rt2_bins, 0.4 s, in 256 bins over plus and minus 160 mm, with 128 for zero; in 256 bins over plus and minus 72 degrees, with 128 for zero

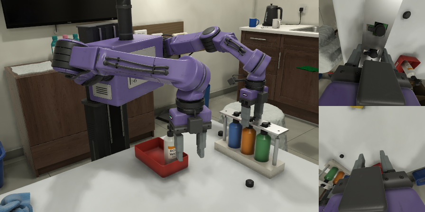R 575 -380 206, 0 0 -100, -67 -74 0, 47. L 612 5 161, 0 0 -100, -34 -94 0, 58. Base. Camera 895 -959 594, -54 76 -36, 82 57 -3

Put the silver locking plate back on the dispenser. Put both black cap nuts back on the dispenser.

0 128 128 128 128 128 128 128 128 128 121 128 128 128 126 128 128 128
